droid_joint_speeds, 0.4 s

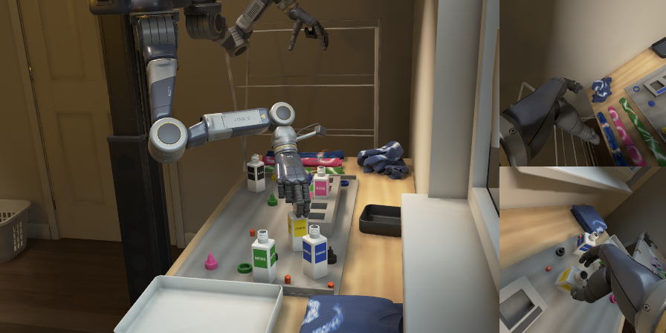R joints 62 38 -92 92 1 -95 97, 459 -315 127, 0 0 -100, 38 -92 0, 56, tips 15 11 124, 24 83 126, 7 82 125, -10 40 66, -21 39 60. L joints 81 74 -52 116 74 -98 22, 409 349 449, 0 0 -100, -100 0 0, 96, tips 15 12 123, 23 -106 124, 6 -106 125, -10 -40 66, -21 -39 60. Torso joints 734. Base. Camera 652 -1601 674, -22 92 -32, 97 22 -5

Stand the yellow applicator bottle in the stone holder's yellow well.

[0.03, -0.08, -0.07, -0.13, -0.08, 0.15, 0.04, 0.56, 0.000, 0.010, 0.000, 0.000, -0.014, 0.000, 0.000, -0.014, 0.000, 0.000, 0.000, 0.000, 0.000, 0.000, 0.000, 0.00, 0.00, 0.00, 0.00, 0.00, 0.00, 0.00, 0.00, 0.000, 0.000, 0.000, 0.000, 0.000, 0.000, 0.000, 0.000, 0.000, 0.000, 0.000, 0.000, 0.000, 0.000, 0.000, 0.000, 0.000, 0.000, 0.000]
